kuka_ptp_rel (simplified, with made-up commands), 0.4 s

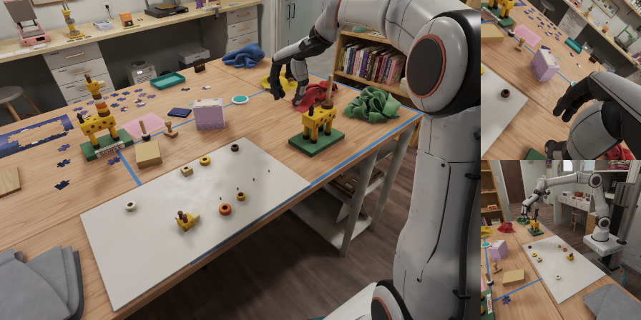R joints 29 14 85 13 62 -68, 661 -218 190, 3 0 -100, 98 17 3, 47, tips 21 33 177, 34 100 178, 9 101 178, -14 57 94, -30 56 84. Torso joints 286. Base. Camera 36 286 586, 69 -36 -63, -50 -86 -7

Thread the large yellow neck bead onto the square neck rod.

PTP_REL {A1 -9.17, A2 -1.66, A3 6.90, A4 0.12, A5 -10.61, A6 10.49}
GRIP(46.1)
